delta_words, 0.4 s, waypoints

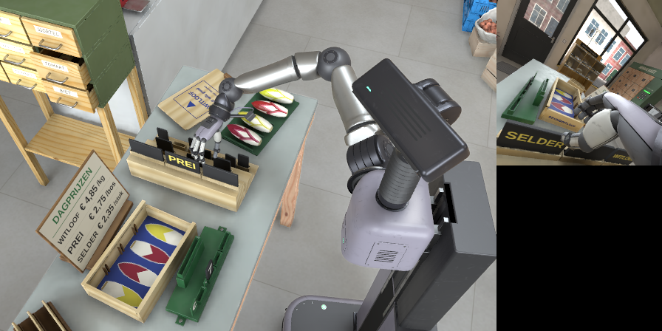R -111 1092 847, -2 91 -42, -70 -31 -64, 36, tips 13 15 104, 17 63 106, 3 63 105, -11 64 103. Base. Camera 2123, 0 80 60, 100 0 0

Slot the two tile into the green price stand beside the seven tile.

R right 48 down 25 away 74 tipaway 1 ccw 17 tipright 8 close 1t500500500m500500500r500499500 B500500500
